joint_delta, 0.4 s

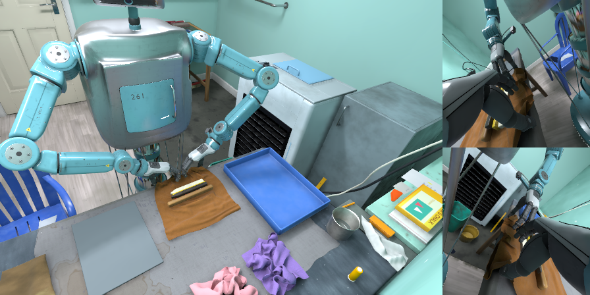R joints 50 40 -102 115 24 -22 19, 262 -7 26, 4 24 -97, 17 96 24, 70, tips 15 4 124, 21 89 125, 4 89 125. L joints 71 52 -131 117 128 7 -80, 253 115 24, 1 -25 -97, -19 95 -25, 72, tips 21 -2 124, 21 -89 125, 4 -89 125. Torso joints 377. Base. Camera 945 -253 814, -62 46 -64, 53 84 9

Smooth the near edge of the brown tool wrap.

R499506498501499505498489t500507500i500496500m500496500 L492521497520474509482472t495481500i500512500m500507500 B500500500
